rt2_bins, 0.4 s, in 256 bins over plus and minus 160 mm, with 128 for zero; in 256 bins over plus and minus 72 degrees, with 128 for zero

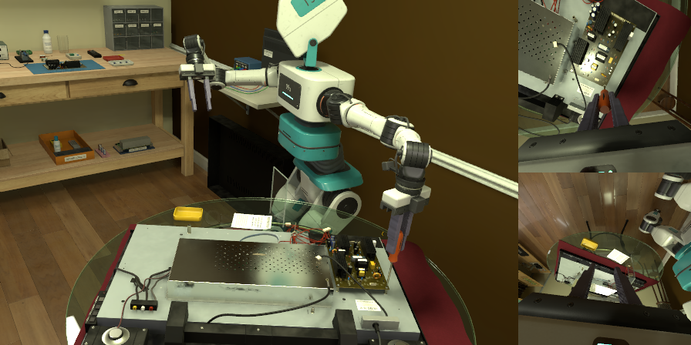R 479 -44 337, 0 58 -81, -100 -1 0, 46. L 180 810 213, 1 0 -100, -97 -24 -1, 23. Base. Camera 923 1664 888, -34 -84 -42, -94 35 6

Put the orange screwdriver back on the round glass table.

0 128 128 128 128 128 128 164 128 128 129 128 129 101 254 128 128 128
